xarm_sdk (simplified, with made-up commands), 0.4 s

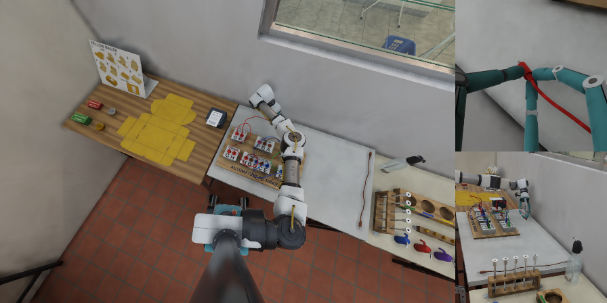R 671 -341 54, -32 -60 -73, 35 64 -68, 7, tips 0 -16 201, 7 4 201, -5 4 200. Base. Camera 95 -2 1006, 36 3 -93, 8 -100 0
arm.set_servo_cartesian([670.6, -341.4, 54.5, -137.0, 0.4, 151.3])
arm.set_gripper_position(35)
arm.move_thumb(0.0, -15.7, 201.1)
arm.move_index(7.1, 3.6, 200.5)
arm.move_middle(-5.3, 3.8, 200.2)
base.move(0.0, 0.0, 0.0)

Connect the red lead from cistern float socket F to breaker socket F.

arm.set_servo_cartesian([669.0, -341.8, 77.3, -136.8, 0.0, 151.4])
arm.set_gripper_position(0)
arm.move_thumb(0.0, -9.1, 199.4)
arm.move_index(5.2, -1.3, 199.1)
arm.move_middle(-3.6, -0.3, 199.1)
